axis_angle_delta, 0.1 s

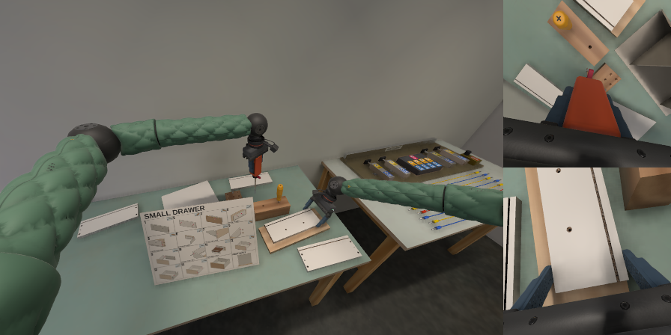R 702 -313 36, -19 46 -87, 93 37 0, 100. L 780 -24 296, 0 0 -100, -70 71 0, 42. Base. Camera 153 -4 799, 78 0 -63, 0 -100 0

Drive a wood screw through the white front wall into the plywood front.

right position: 0.0 0.0 0.0; rotation: -0.07 0.15 -0.99 0.1; gripper: 9.0
left position: -4.0 -3.9 0.1; rotation: -0.59 0.80 -0.08 0.2; gripper: 3.2
base: 0.0 0.0 0.0
